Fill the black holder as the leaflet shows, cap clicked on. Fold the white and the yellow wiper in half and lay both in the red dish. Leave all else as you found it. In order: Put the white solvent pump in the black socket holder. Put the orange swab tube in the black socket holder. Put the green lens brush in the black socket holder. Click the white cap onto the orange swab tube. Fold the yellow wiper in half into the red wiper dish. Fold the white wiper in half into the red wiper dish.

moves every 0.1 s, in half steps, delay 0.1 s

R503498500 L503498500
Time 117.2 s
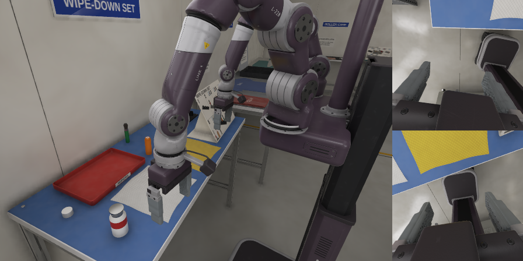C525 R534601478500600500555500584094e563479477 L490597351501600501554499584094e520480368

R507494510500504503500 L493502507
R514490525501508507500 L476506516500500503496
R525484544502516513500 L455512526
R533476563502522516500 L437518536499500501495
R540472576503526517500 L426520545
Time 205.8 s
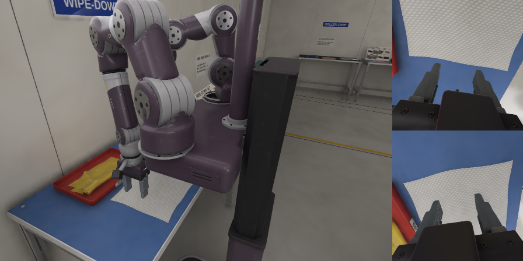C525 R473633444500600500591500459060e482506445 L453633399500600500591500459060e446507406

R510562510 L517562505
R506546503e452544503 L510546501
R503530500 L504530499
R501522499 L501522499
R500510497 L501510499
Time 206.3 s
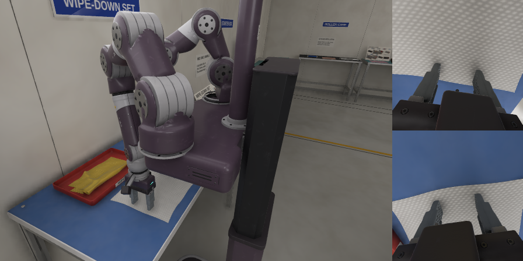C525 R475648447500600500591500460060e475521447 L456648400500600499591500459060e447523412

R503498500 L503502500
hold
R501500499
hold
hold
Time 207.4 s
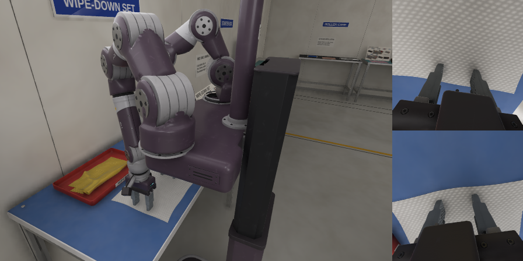C525 R475649446500600500592500460050e473522446 L456649400500600499591500459050e447523412

R499506499500500500490e494508500 L496506501501500501490
R499506499500500500490e497506500 L497506500501500501490
R499506499499500501490e499506501 L499508499501500501490
R499500499500500500490 L499500499500500500490
R499500499500500500490 L499500499500500500490
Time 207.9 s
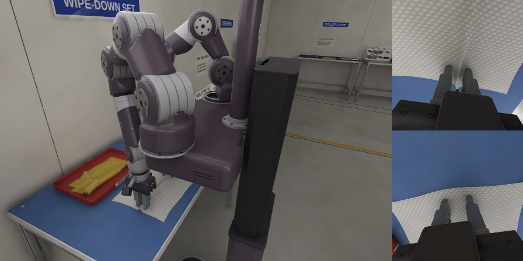C525 R475649446501600500592500460019e472521446 L456648400500600499591500460021e447523412

R499500499500500500490 L499498499500500500490
R500500500500500500490 L500500497500500500495
L501502499500500500495
hold
R500500500
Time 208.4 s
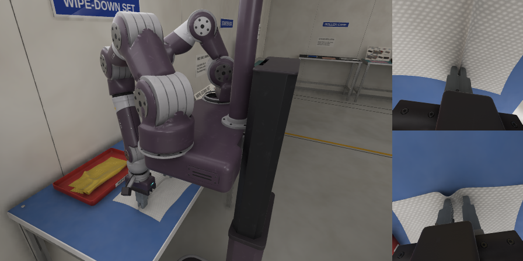C525 R475649446501600500592499460020e472521446 L456649400500600499591499460003e447523412

R500502500499500501495 L501504499
R500504500499500501495
R499506499 L501506499503500500500
L500506497
L501506499500500500500
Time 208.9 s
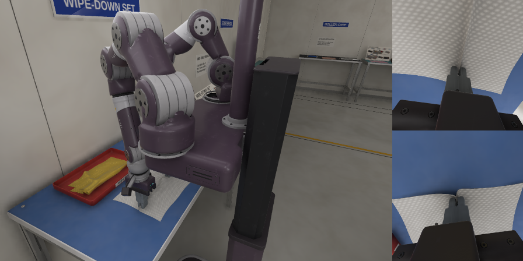C525 R475649446500600500592500460003e472522446 L456649400500600500591500460003e447523412

hold
hold
L500506497
hold
R500506500 L500506500
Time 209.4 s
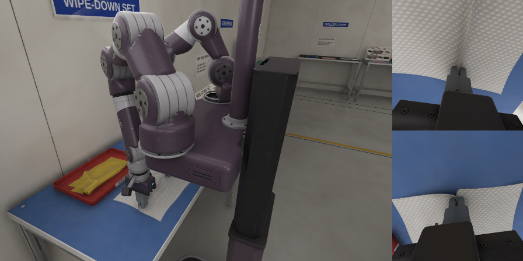C525 R475649446500600500592500460003e472522446 L456649400500600500591500460003e447523412

hold
R500506497 L500506497
L500506497
hold
hold
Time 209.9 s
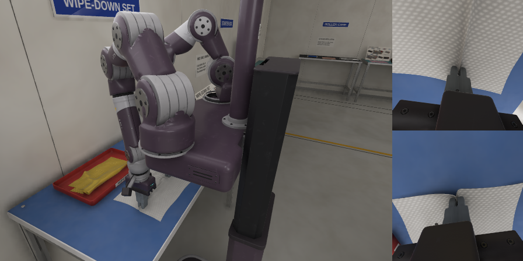C525 R475649446500600500592500460003e472522446 L456649400500600500591500460003e447523412

hold
hold
hold
R500486497 L499486499
R500462497 L500462500
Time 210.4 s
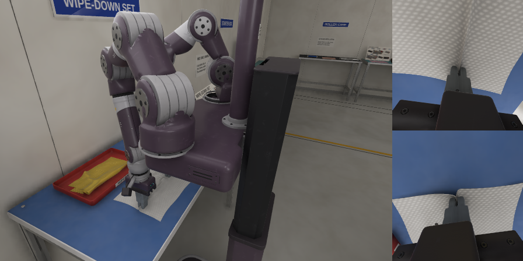C525 R475649446500600500592500460003e472522446 L456648400500600500591500460003e447523412

R500436497 L501438499
R501418499 L503418500
R504410499 L504408501
R503408500 L501408501
R493410501 L492410503
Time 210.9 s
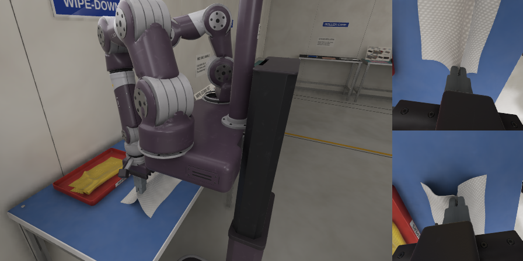C525 R475629446500600500592500460003e477504446 L456629400500600500591500460003e450505408

R479416507 L477416506
R458428515500502500500 L453428513499502499500
R438446520 L432446521
R421468526500502497500e461480517 L417468525e491478483
R413488529e460494509 L410488529500502500500e462498491
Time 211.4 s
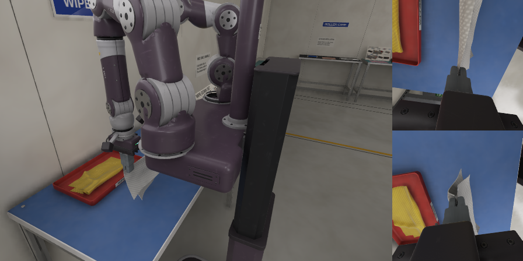C525 R463610449499600500591501459003e485486449 L445610403500600500591500459003e451484398

R411498531500502500500e455516517 L406496531e472502497
R414500531e455520517 L408500528
R417500528501502501500e479512507 L411498525499502501500e456518505
R422498525e468526513 L417498525e470506510
R441500520 L435500521500502503500e473518505
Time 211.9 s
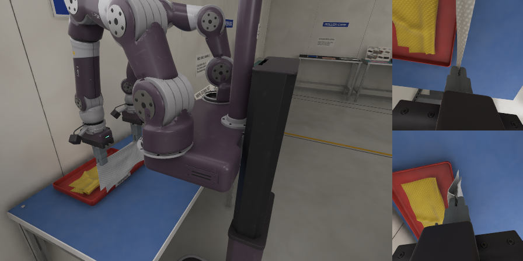C525 R439610456500600500591500458003e473490454 L419610411501600500590499457003e441487396

R458500515 L456500513e479516502
R479498507 L480498506e490506502
Le497502500
L501498499
hold
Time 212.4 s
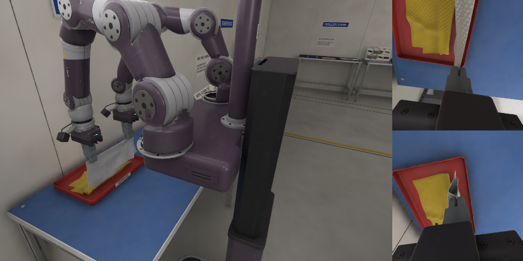C525 R431610459500600500591500458003e468493455 L411610414500600500590500457003e436490396

hold
hold
hold
R503498500
hold
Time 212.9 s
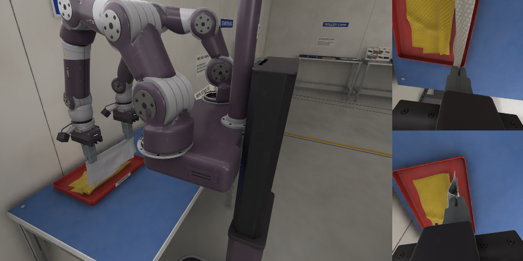C525 R431610459500600500591500458003e468493455 L411610414500600500590500457003e436490396

hold
hold
hold
hold
hold
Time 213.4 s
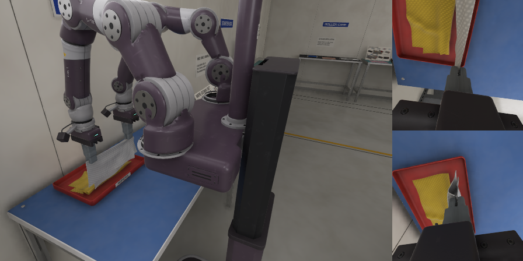C525 R431610459500600500591500458003e468493455 L411610414500600500590500457003e436490396

R501516501500502500500 L500516500
R499536501 L497534503
R492546506 L490546504500502500500
R483548509500502500500 L480548509
R476546513 L473546513
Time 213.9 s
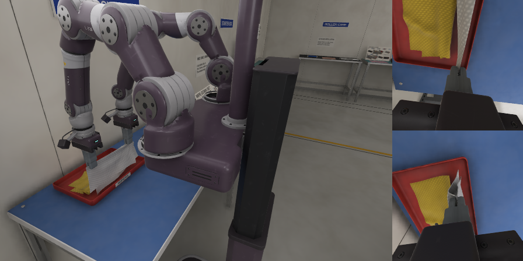C525 R429618459500600499590500457003e464499456 L409618415501600500590500456003e433495398

R469540517 L469540514
R465536519501500501500 L465536516
R463534520 L462532519
R463534520 L462532519
R462534519 L461534517
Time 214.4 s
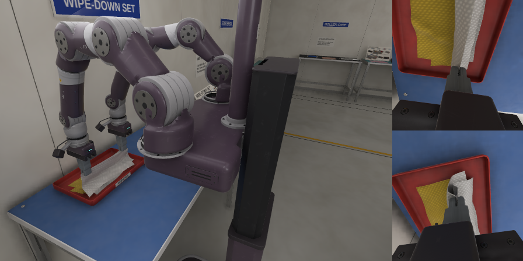C525 R420629464501600499590499456003e457511459 L399629419501600500590499456003e427508401

R462534519 L463536517
R463536520 L463536517
R463538520 L465536516
R466536517 L466536515
R470532516 L469532514
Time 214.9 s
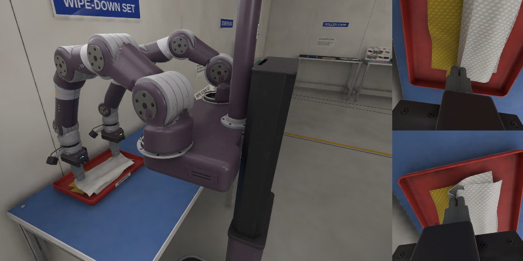C525 R409640469501600499590499456003e452526462 L389639424501600500590499456003e422522403

R476524513501500501518 L475526512500500503517
R486512509 L486512506
R494502503 L496502501
hold
hold
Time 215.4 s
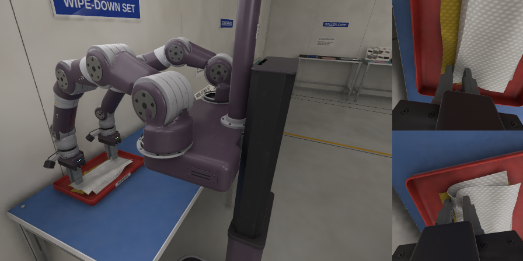C525 R404645471501600500590499456021e450535463 L384644426500600500590500456020e420531403

hold
L500498500
hold
hold
R503498500
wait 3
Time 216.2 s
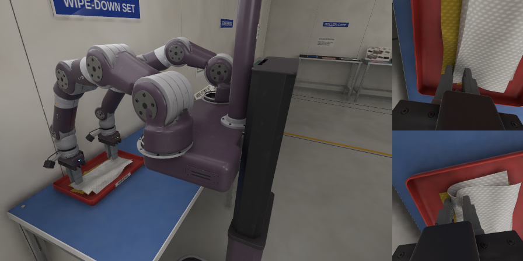C525 R404645471500600500590500456021e450535463 L384644426500600500590500456020e420531403

L503498500
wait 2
R489494506 L489492506
R476486513 L475486512
R472474514 L475476512
R477462512500500500514 L479462510500500500515
R492436506 L489434506
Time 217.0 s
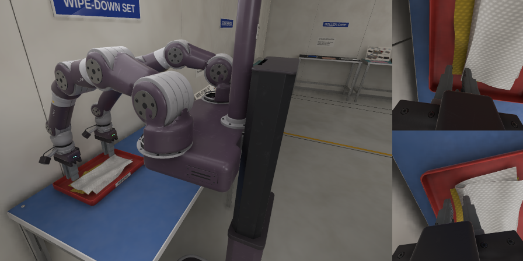C525 R399641473500600500590500456021e450536464 L379640428500600500590500456020e420532403

R500410500501500501534 L499408501500500500540
R504398499 L504398499
R504400499500500500510 L506402497500500500510
R503420500499500499500 L504422499
R503446500 L503448500
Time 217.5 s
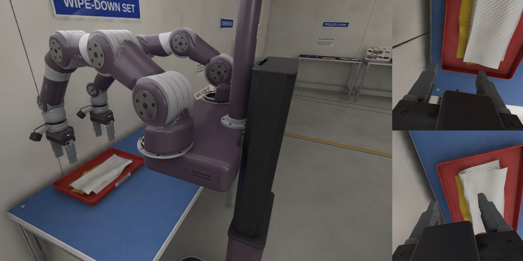C525 R398617474499600500590501456070e452517464 L378617429499600501590501456070e422513402

R503474500 L500474500
hold
hold
L504498499
hold
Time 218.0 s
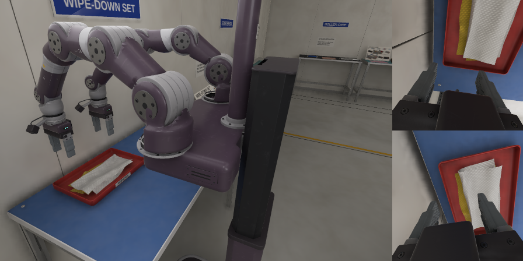C525 R398613474500600500590500456070e453512463 L378612429500600500590500456070e423508401

hold
hold
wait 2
R501496499
hold
hold
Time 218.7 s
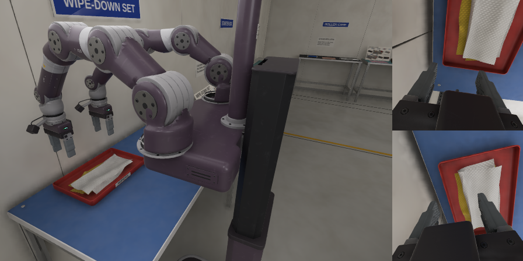C525 R398612474500600500590500456070e453512463 L378612429500600500590500456070e423508401

hold
hold
hold
hold
hold
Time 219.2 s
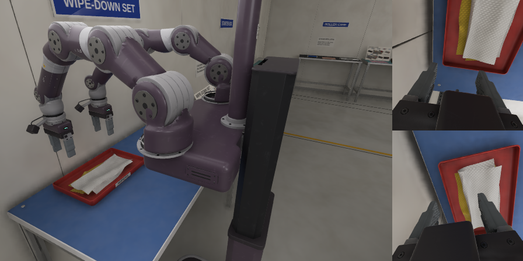C525 R398612474500600500590500456070e453512463 L378612429500600500590500456070e423508401

hold
hold
hold
hold
hold
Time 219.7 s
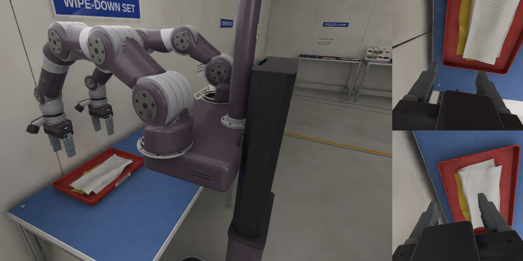C525 R398612474500600500590500456070e453512463 L378612429500600500590500456070e423508401

done
